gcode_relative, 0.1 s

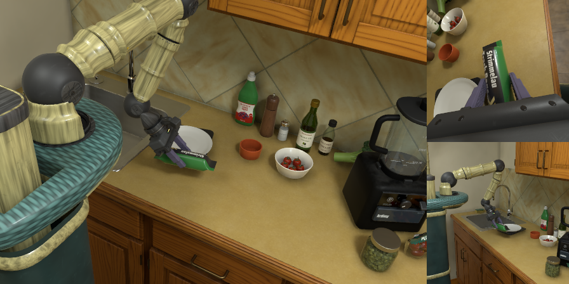R 416 -111 104, 27 -58 -77, -96 -24 -15, 50. Camera -448 -562 872, 75 31 -58, 44 -89 9

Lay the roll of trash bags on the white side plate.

G91 G1 X14.9 Y8.3 Z1.4 A0.1 B-0.4 C3.5 S39.7
